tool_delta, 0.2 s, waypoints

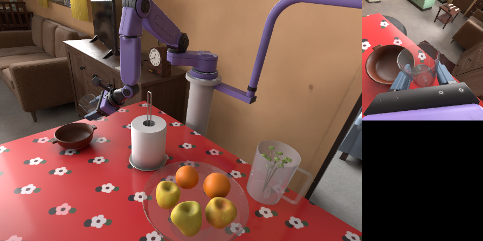R -316 453 786, -77 58 25, -2 -41 91, 60. Camera 560, 5 51 86, 100 -9 0

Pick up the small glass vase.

R516493510501499496484
